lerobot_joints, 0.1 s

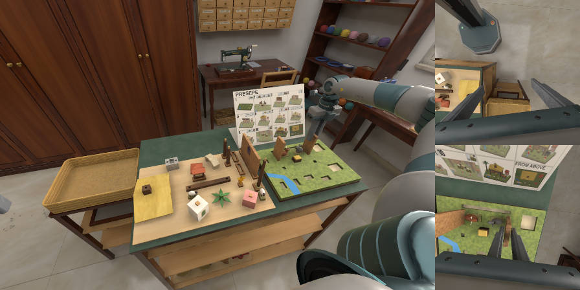R joints 102 80 -115 71 -84 79 3, 500 -743 922, -1 0 -100, -22 -98 0, 19. L joints 114 61 -90 122 -68 101 -116, 462 316 1150, 0 0 -100, 0 100 0, 128. Torso joints 718. Base. Head -27 41. Camera 129 -40 1451, 67 -34 -66, -45 -89 0
{"right_j1.pos": 102.5, "right_j2.pos": 79.6, "right_j3.pos": -114.6, "right_j4.pos": 71.1, "right_j5.pos": -83.7, "right_j6.pos": 79.3, "right_j7.pos": 3.0, "right_grip.pos": 15, "left_j1.pos": 114.2, "left_j2.pos": 60.8, "left_j3.pos": -89.7, "left_j4.pos": 122.3, "left_j5.pos": -68.3, "left_j6.pos": 101.5, "left_j7.pos": -116.2, "left_grip.pos": 100, "t1.pos": 718.1, "forward.pos": 0.0, "left.pos": 0.0, "turn_left.pos": 0.0, "pan.pos": -27.0, "tilt.pos": 41.5}

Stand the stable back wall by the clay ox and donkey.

{"right_j1.pos": 104.2, "right_j2.pos": 79.9, "right_j3.pos": -113.6, "right_j4.pos": 71.5, "right_j5.pos": -84.5, "right_j6.pos": 81.9, "right_j7.pos": 3.3, "right_grip.pos": 20, "left_j1.pos": 114.2, "left_j2.pos": 60.8, "left_j3.pos": -89.7, "left_j4.pos": 122.3, "left_j5.pos": -68.3, "left_j6.pos": 101.5, "left_j7.pos": -116.2, "left_grip.pos": 100, "t1.pos": 718.2, "forward.pos": -0.2, "left.pos": 0.0, "turn_left.pos": 0.0, "pan.pos": -26.9, "tilt.pos": 41.5}
